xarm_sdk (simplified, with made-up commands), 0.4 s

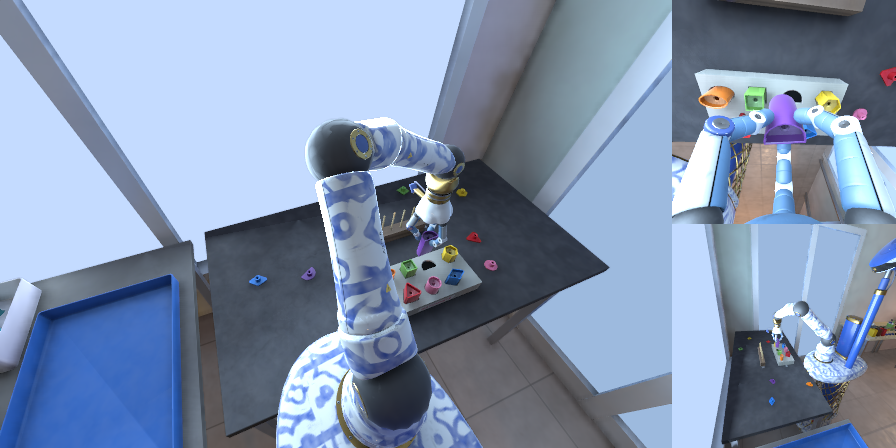R 340 -344 175, -6 -4 -100, -51 -86 7, 28, tips 0 -21 145, 19 11 145, -19 11 146. Base. Camera 10 115 803, 59 -30 -75, -45 -89 0
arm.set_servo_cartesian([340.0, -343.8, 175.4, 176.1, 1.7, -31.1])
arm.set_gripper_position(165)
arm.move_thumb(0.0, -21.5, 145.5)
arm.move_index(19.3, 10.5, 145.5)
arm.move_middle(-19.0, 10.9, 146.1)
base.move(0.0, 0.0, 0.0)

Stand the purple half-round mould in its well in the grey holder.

arm.set_servo_cartesian([318.7, -366.4, 132.0, 175.3, 1.5, -35.6])
arm.set_gripper_position(77)
arm.move_thumb(0.0, -10.6, 140.4)
arm.move_index(4.3, 5.5, 139.5)
arm.move_middle(-2.7, 1.1, 138.0)
